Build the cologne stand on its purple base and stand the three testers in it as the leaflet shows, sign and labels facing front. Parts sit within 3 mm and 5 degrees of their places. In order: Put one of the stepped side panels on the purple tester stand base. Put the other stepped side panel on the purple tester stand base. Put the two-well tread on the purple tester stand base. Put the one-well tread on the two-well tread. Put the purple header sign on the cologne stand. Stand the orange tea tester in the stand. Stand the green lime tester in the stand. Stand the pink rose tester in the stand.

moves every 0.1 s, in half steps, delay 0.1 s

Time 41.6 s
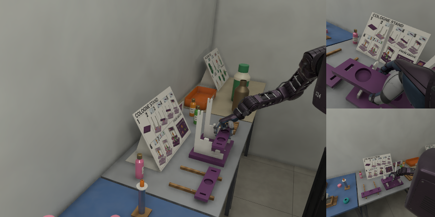C525 R582672553486593466408501539052t513506604i520571606m505571605r491535547l482535543e671617586

R507544540
R496534516
R492518502
R496508500
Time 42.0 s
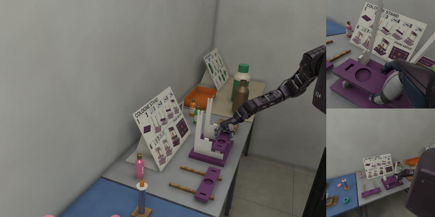C525 R583680560486593466409501541052t513506604i520571606m505571605r491535547l482535543e671617585

hold
hold
hold
R501500497498500501500
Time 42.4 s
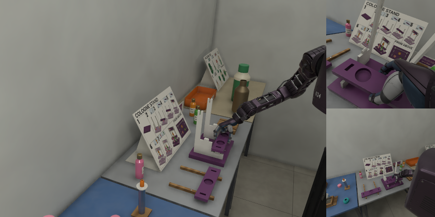C525 R583681560486593467409501541052t513506604i520571606m505571605r491535547l482535543e671617585

R499504498
R500506500497500502500
R500506500496500505500
R500506500
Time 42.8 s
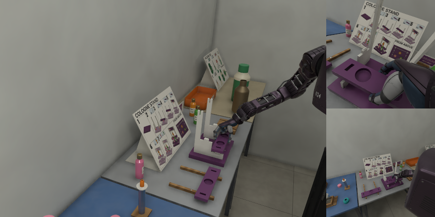C525 R583682560484592464409500541052t513506604i520571606m505571605r491535547l482535543e672617585

R500508500
R499508498
R499508498
R499508498
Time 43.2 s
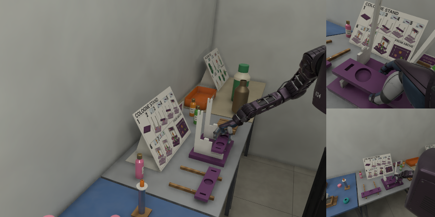C525 R583683560484592464409500541052t513506604i520571606m505571605r491535547l482535543e672618584

R500508500
R501508497
R501510497
R501510497
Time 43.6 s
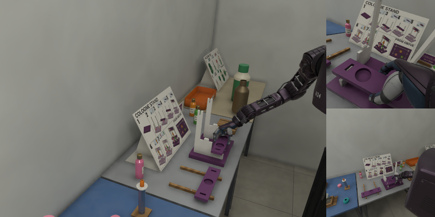C525 R583686560484592464409500541052t513506604i520571606m505571605r491535547l482535543e671619583

R502510499
R502506499t500511499i501495499r500501500
hold
hold
hold
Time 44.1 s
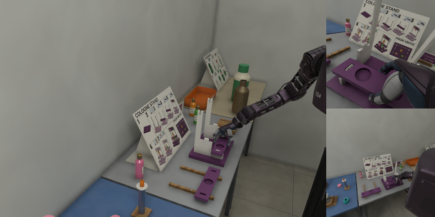C525 R583687561484592464409500541052t513506604i521571605m505571605r491536547l482535543e671620583

Rt499508500i499496500m499495499
R499500498t500503500i500499500m500498500
Rt500499500i500501500m500501500
Rt500497500i500503500m500503500
Rt500495500i500505500m500505500
Rt500490500i500510500m500511500r500498502l500498502
Rt500493500m500508500r500498503l500499502
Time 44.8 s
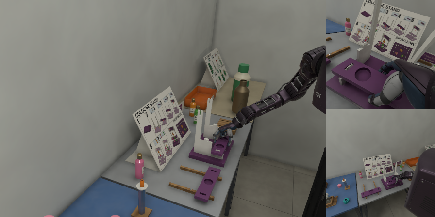C525 R583687561484592464409500541063t513501604i521577605m505577605r491536547l482535543e671620583

Ri499505500r500498506l501498505
R501496497l500499503
R502484499l501498503
R502468503r500500502l500499502
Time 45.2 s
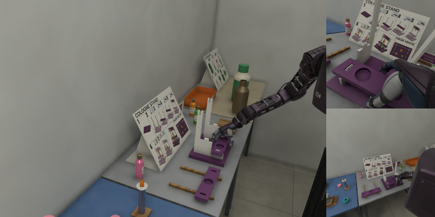C525 R583686561484592464409500541072t513496604i520582605m505582605r491534553l482533547e671620583

R502450503r500500502
R501436495
R498438464l501500501
R493446431499500498500i500501500m500501500r500500501e491514489
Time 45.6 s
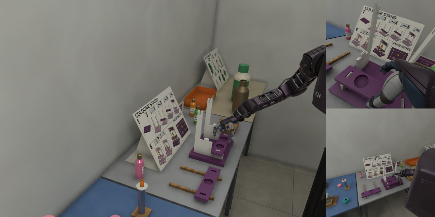C525 R584674559484592464409500541072t513496604i520582605m505582605r491534555l482532549e673615586

R485456405501502497500e478538469
R479464395l500501501
R472480391
R465496391502500499500
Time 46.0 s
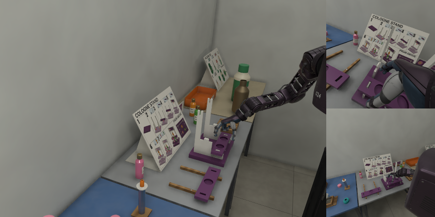C525 R580667539484592465409501542073t513496604i520583605m505582605r491534556l482533550e667625577

R458514395
R453528398502498499500
R451536399502498499500
R451540402
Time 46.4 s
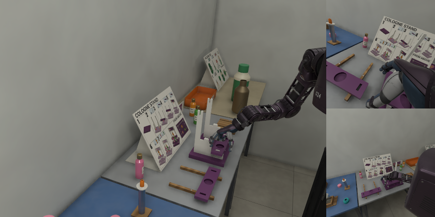C525 R570672518486593466409501541073t513496604i520583605m505582605r491534556l482533550e656637559

R453542402e449524414
R457542405501500502500e451516418
R462542413e456508431
R469540430e456502456
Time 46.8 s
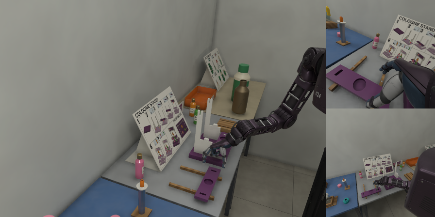C525 R561681500485593466409500541073t513496604i520583605m505582605r491534556l482533550e646640542

R481536455e466498480
R491530480e481496495
R499520494498500501500e490496503
R501508497e492496509
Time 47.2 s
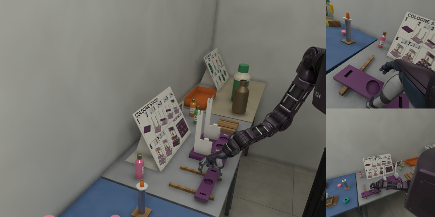C525 R558687494485593466409500541073t513496604i520583605m505582605r491534556l482533550e641640539

hold
hold
hold
R499510498t500502500i500498500
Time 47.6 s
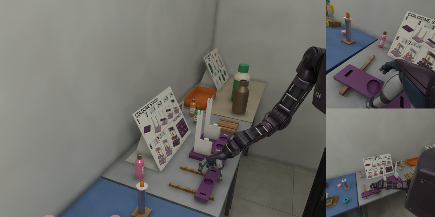C525 R558687494485593466409500541073t513496604i520583605m505582605r491534556l482533550e640640541

R498520497t500507501i500496501m500497500r500500499l500500499
R499530494500498500500t500506500i500494500m500495500r500501500l500499500
R499534494t500506500i500495500m500495500r500501500
R499528494t500504500i500496500m500495500r500500501
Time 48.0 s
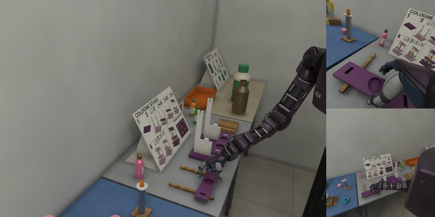C525 R558692493485593466408500540064t513502605i520578606m505579605r492534555l482533550e640640539

R499518494t499505500i500495500m500495500
R500510496t499505500i500495500m500495500l500501500
R501506497m500495500
Rt500499500i500501500m500495500
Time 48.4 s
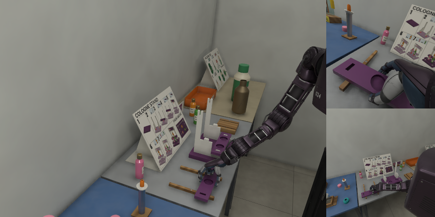C525 R557695492485593466408500540054t513507604i520573605m505573605r492534556l482533550e639640537

R501502497t500502500i500499500m500499500r500500499
Rt500507500i500496500m500498500r500500498l501500499
R501502497t501513499i500494500m500496499r500500497l501500498
hold
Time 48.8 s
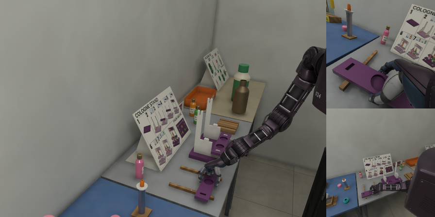C525 R557696492485593466408500540052t513507604i520572605m505572605r492534554l482533549e639640537

Ri500494500m500494499r500500497l501500498
Rl501500498
R499492498r500500498
R499476498i499494500r500500498l500500498
R500456500
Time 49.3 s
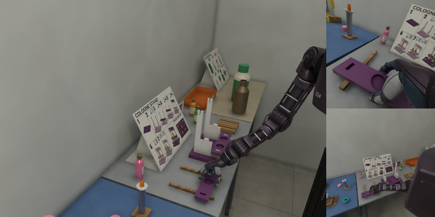C525 R557695492485593466408500540052t513508604i520572605m505572605r492534552l483533547e639640538

R505440504500502500500r500500498l500500498
R512432521500506500500e509496532
R524428546502510499500r500501498l500500498e521496548
R530430573502510499500e530492564
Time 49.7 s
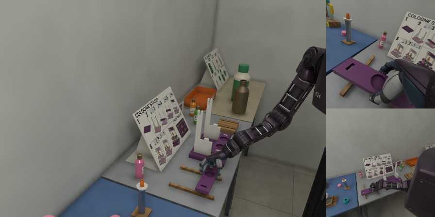C525 R558685494484593466409500542052t513508604i520572605m505572605r492533550l482533545e641640541

R529434587500508500500e530486577
R526440598
R525446601r500501499l500501499
R526450605502498499500
